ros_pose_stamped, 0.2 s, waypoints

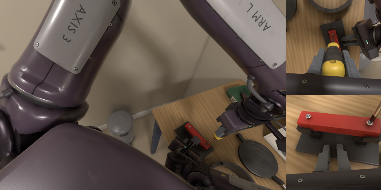R 385 -12 884, 73 -7 -68, -10 -100 -1, 13. L 401 -75 1085, 1 1 -100, -77 64 0, 32. Base. Camera 112 43 1507, 48 36 -80, 60 -80 0
right_pose: {position: {x: 0.3848, y: -0.0123, z: 0.8844}, orientation: {x: 0.915, y: -0.046, z: 0.400, w: 0.017}}
right_gripper: {position: 0.0128}
left_pose: {position: {x: 0.4009, y: -0.0753, z: 1.0847}, orientation: {x: -0.422, y: 0.906, z: 0.000, w: 0.005}}
left_gripper: {position: 0.0324}
base: {forward: 0.0000, left: 0.0000, turn_left: 0.000}

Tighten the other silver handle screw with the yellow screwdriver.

right_pose: {position: {x: 0.3851, y: -0.0132, z: 0.8771}, orientation: {x: 0.918, y: -0.045, z: 0.394, w: 0.017}}
left_pose: {position: {x: 0.4038, y: -0.0762, z: 1.0839}, orientation: {x: -0.622, y: 0.783, z: -0.003, w: 0.005}}
left_gripper: {position: 0.0002}
base: {forward: -0.0001, left: 0.0001, turn_left: 0.000}
